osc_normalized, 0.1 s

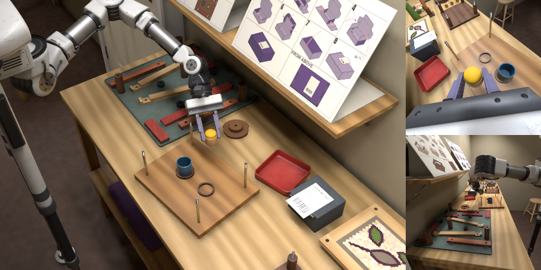R 626 -364 941, -26 -72 -64, -94 34 0, 38. Base. Camera 49 -1279 2018, 37 61 -70, 83 -55 -4

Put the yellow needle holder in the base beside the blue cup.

[-0.099, -0.105, -0.048, 0.001, -0.003, -0.191, 0.37, 0.000, 0.000, 0.000]
